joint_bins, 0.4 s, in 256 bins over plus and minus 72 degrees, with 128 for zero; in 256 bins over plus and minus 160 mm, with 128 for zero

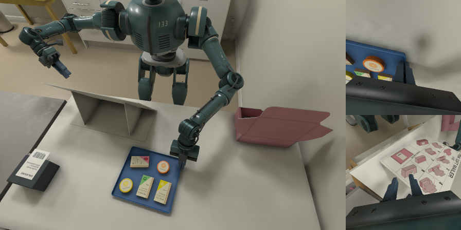R joints 131 112 -115 113 -59 83 -159, 332 -392 179, 31 64 -70, 11 71 70, 30. L joints 67 36 -69 73 60 -72 31, 632 233 19, 37 -4 -93, 9 100 -1, 3. Torso joints 330. Base. Camera 843 241 738, -54 -11 -83, -18 98 -1

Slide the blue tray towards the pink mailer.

128 128 128 128 128 128 128 70 126 143 129 132 136 132 117 0 128 128 128 128
